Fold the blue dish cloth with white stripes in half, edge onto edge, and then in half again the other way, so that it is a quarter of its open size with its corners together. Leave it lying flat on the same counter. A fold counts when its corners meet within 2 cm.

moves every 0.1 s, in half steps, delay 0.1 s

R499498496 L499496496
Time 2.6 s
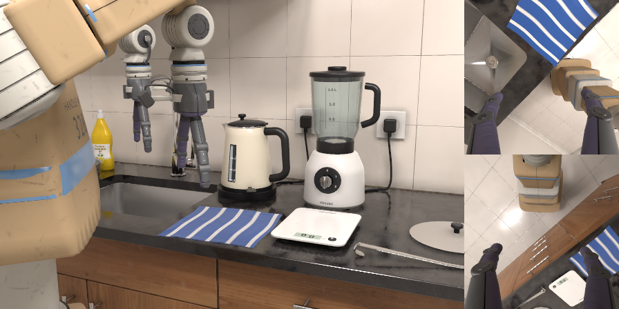C512 R484552452500600500466500594126t500426646i500574647e498473401 L448554534500600500534500406126t500575646i500426647e400460546

R499494496 L499494496
R497484496e501498506 L497484496e502484498
R497472496e503488505 L498470498e504468497
R497462496e501472504 L499460496e504458497
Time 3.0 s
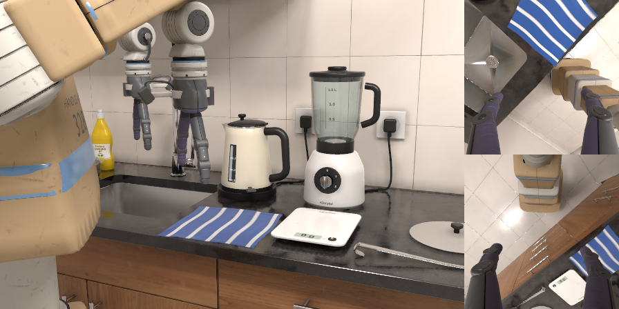C512 R484550452500600500466500594126t500426646i500574647e498473401 L448552533500600500534500406126t500575646i500426647e399459546

R499452496e496460503 L497450496e501454494
R499448496e494456501 L497446496e499452494
R497452496e496458503 L500452498e502456498
R498458498e496460503 L500458498e504458499
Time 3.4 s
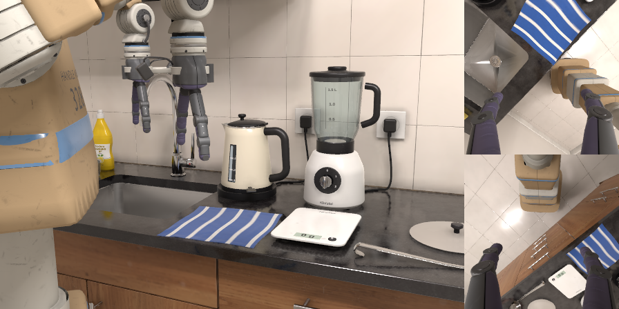C512 R484540452500600500466500594126t500426646i500574647e498465401 L448541533500600500534500406126t500575646i500426647e399449544

R498458498e496460503 L500458498e504458499
R499456496e498460502 L499456496e502458498
R499456494e498460502 L497456496e502458498
R497456496e498460502 L497456496e502458500
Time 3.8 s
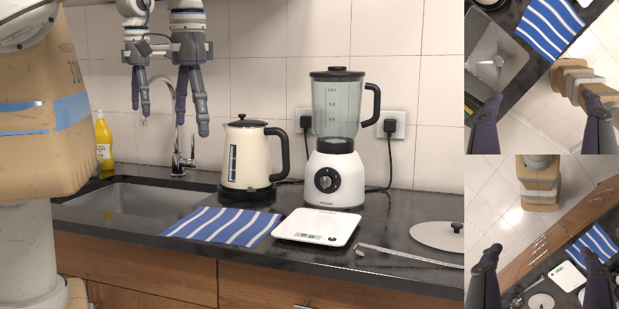C512 R484532452500600500466500594126t500426646i500574647e498456401 L448534534500600500534500406126t500575646i500426647e399439544

R497460496e498462502 L497458496e504460501
R497460496e498462502 L499458496e504460501
R499458496e498460502 L499456496e504458499
R499460496e498462502 L499458496e504458499
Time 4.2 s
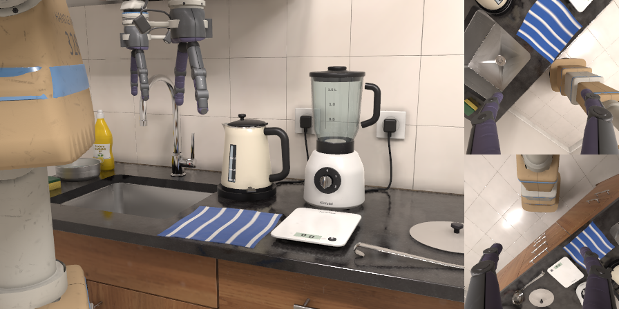C512 R484522452500600500466500594126t500426646i500574647e498447401 L448524533500600500534500406126t500575646i500426647e399430543

R497458496e498460502 L497456496e504458499
R497460496e498462502 L497460496e504460501
R497466496e501464504 L500466498e507462503
R499478496e501476504 L500478498e509472504
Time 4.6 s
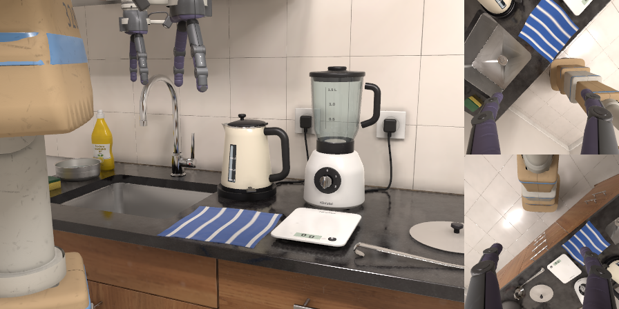C512 R484514452500600500466500594126t500426646i500574647e498438401 L448515534500600500534500406126t500575646i500426647e399421543

R499490496
hold
hold
hold
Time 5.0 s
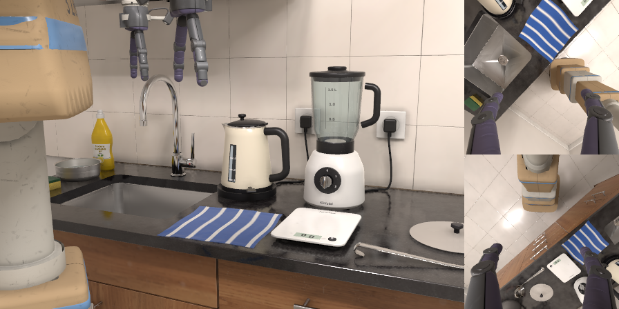C512 R484512452500600500466500594126t500426646i500574647e499435401 L448514534500600500534500406126t500575646i500426647e400417543

hold
hold
L498496498
L496498503500496498500
L494500509499490496500e488504502
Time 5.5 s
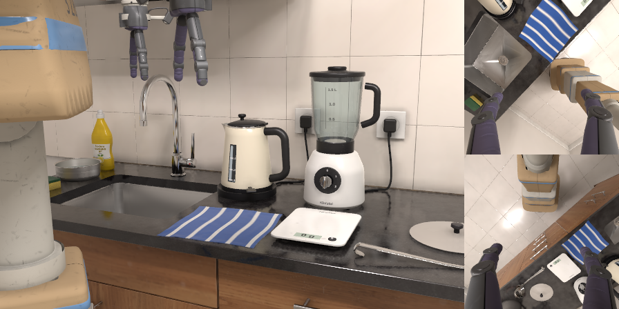C512 R484512452500600500466500594126t500426646i500574647e498435401 L448514534500600500534500406126t500575646i500426647e400417543

L493500516501488494500e482504503
L492502520501484494500e478508504
L488506523498480492500e473512507
L485510527498478492500e467516509
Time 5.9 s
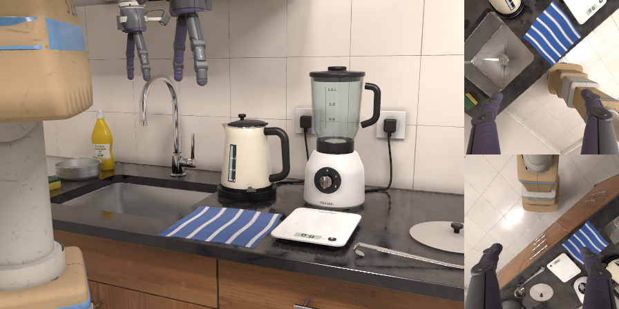C512 R484512452500600500466500594126t500426646i500574647e498435401 L447515538504600499544498410126t500575646i500426647e396419544

L481514530496474491500e463520509
L480520531496472491500e460526512
L478524531496470489500e458530512
L477530529494468489500e458534512
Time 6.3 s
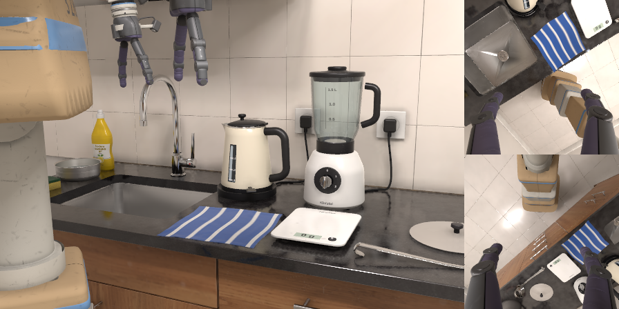C512 R484512452500600500466500594126t500426646i500574647e499435401 L444520546512599498561491421126t500575646i500426647e387423546

L476536523492468491500
L475546517492468491500
L474554511492468491500e462558516
L474560505490470492500e464562515
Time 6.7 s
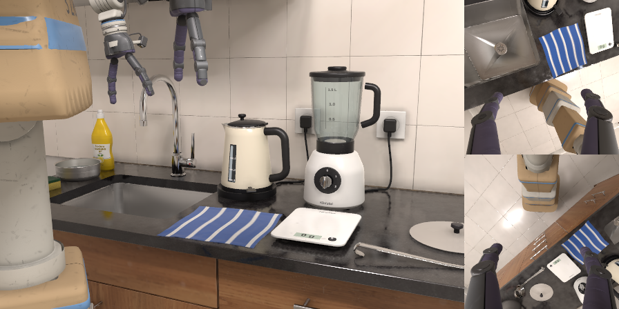C512 R484512452500600500466500594126t500426646i500574647e499435401 L439528550519598495575482436126t500575646i500426647e378431549

L476564494487472494500e470562514
L481570485487474496500e483568516
L483574477488476500500e489568516
L486574468488480502500e495566515
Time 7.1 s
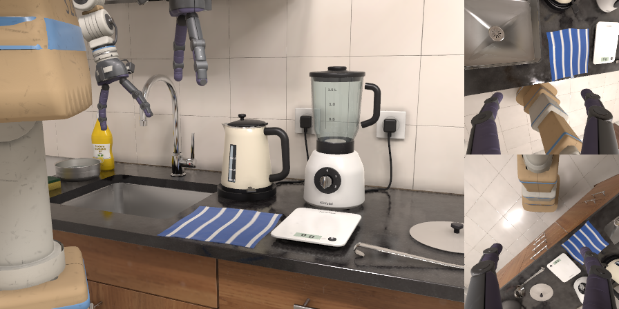C512 R484512452500600500466500594126t500426646i500574647e499435401 L435542550526596491586473456126t500575646i500426647e371445552

L488574462488482502500e501560514
L488572458491486504500e513558514
L487570456493490507500e517558515
L491568455494494509500e532556516
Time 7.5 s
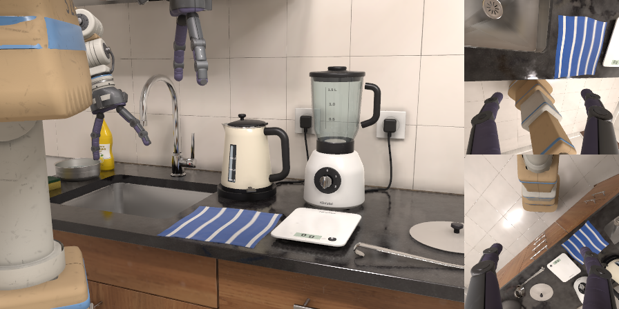C512 R484512452500600500466500594126t500426646i500574647e499435401 L433561542525596485592472472126t500575646i500426647e371458555

L501568455496500513500e551554519
L520562457499508515500e576558524
L549546468501514514500e600548523
L571526478504518511500e619534515
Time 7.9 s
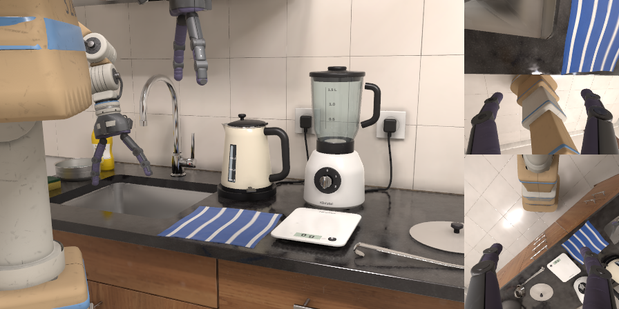C512 R484512452500600500466500594126t500426646i500574647e499435401 L435576533516597482593479470126t500575646i500426647e382471559

L585508485506520509500
L580498482508518509500
L578492483510516508500
L572488484511516506500e602500482
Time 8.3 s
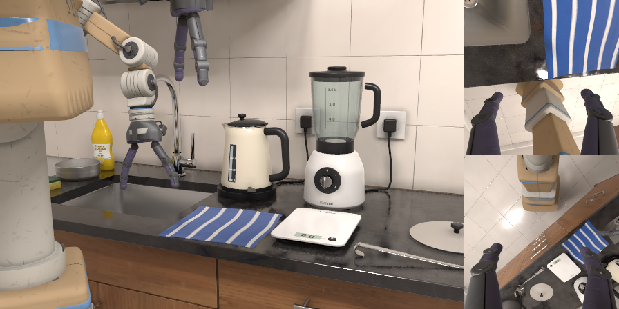C512 R485512452500600500466500594126t500426646i500574647e499435401 L453578530506599485589488457126t500575646i500426647e407477561

L570484484511514504500e597492477
L562482486511510504500e581490476
L553480488511508504500e570492474
L545480489511508502500e562488473
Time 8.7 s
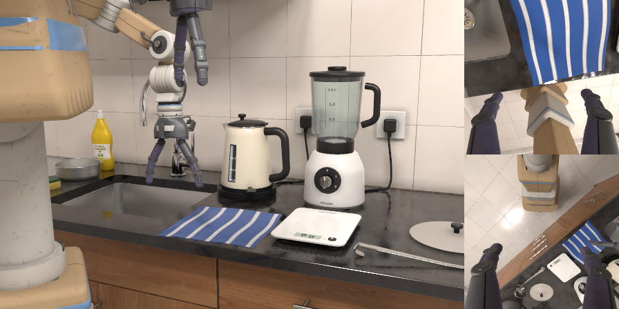C512 R484512452500600500466500594126t500426646i500574647e498435401 L466576528502600491585494448126t500575646i500426647e427476556

L538482488510508500500
L529484490508506500500
L521486492506502501500
L513490493504502499500
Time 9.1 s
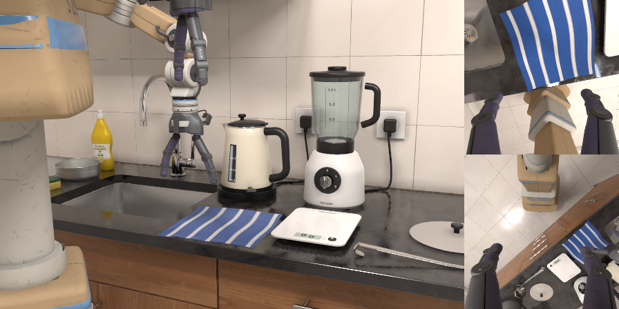C512 R484512452500600500466500594126t500426646i500574647e498435401 L475573526500600498583499444126t500575646i500426647e437473552

hold
L500496498
hold
hold
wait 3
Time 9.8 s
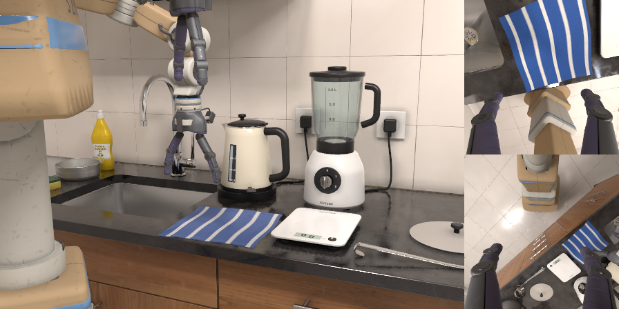C512 R484512452500600500466500594126t500426646i500574647e498435401 L477572526500600500582500443126t500575646i500426647e439473551

L497494495
hold
L497496495
hold
hold
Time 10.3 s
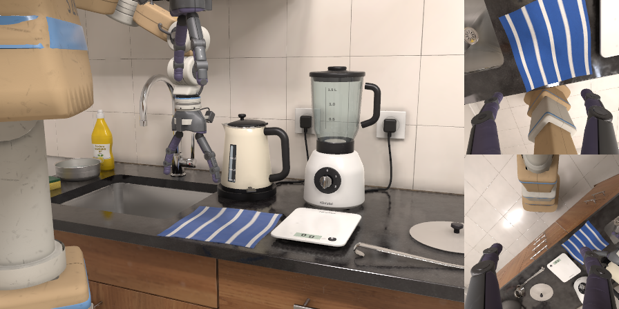C512 R484512452500600500466500594126t500426646i500574647e498435401 L477572526500600500582500443126t500575646i500426647e439473551

R504498479e509494484 L518528498
R510498459e518484466 L538560499
R517498450e520480457 L542574498502502500500
R515498452e517482460 L536572499502502500500
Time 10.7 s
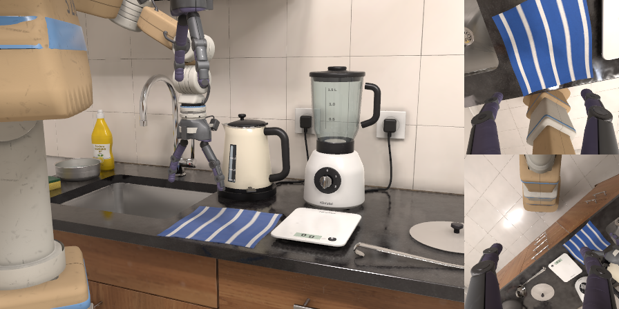C512 R485512448500600500466500594126t500426646i500574647e501433397 L481579526500600499582500443126t500575646i500426647e443477547

R511496455e511478461 L522570500
R511496455e509478462 L508564498
R511498455e508478460 L502554498
R511498455e508480458 L500544498
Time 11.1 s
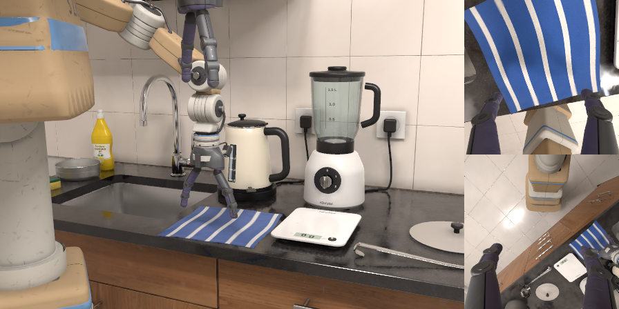C512 R489512440500600500466500594126t500426646i500574647e504428388 L486593526499600500582501442126t500575646i500426647e449487540

R513498453e512488457 L498528498
R513498455e513496463 L499510496
R509498472 L500500498
R500498490
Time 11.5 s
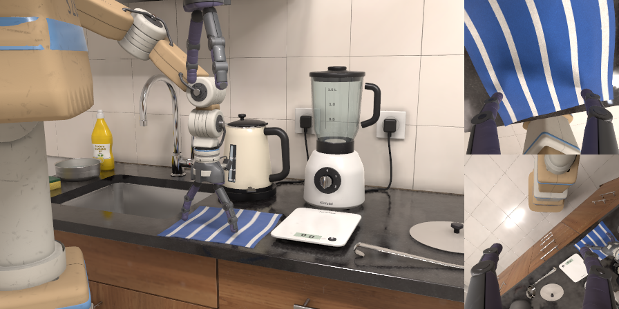C512 R492512429500600500466500594126t500426646i500574647e506425379 L487602526499600500582500442126t500575646i500426647e450492536

hold
hold
hold
R499498496
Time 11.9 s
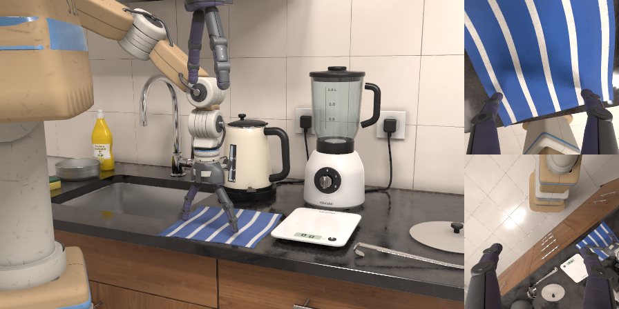C512 R493512428500600500466500594126t500426646i500574647e506425378 L487602526500600500582500442126t500575646i500426647e450492536

L497502496
L497510496
L497512496
L499506496
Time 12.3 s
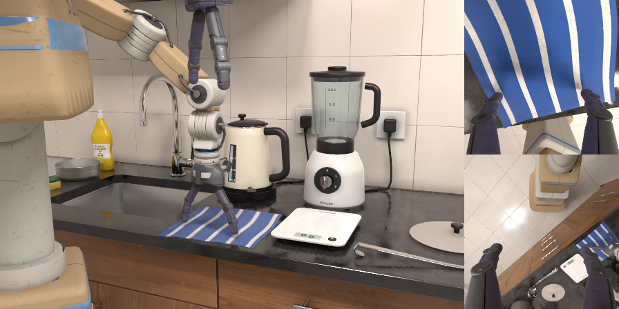C512 R493512428500600500466500594126t500426646i500574647e506425378 L487603526500600500582500442126t500575646i500426647e450493536

L499502496
L498500498
hold
L498498498
